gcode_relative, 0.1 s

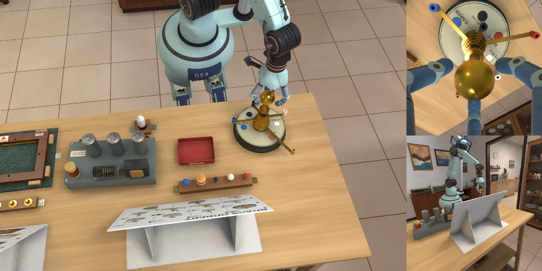R 389 119 209, 0 0 -100, -17 99 0, 58, tips 0 -37 146, 32 18 147, -32 18 146. Base. Camera 1021 -271 1128, -51 14 -85, 26 96 0

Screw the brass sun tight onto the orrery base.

G91 G1 X-0.3 Y-0.2 Z0.0 A0.0 B0.1 C11.3 S58.0
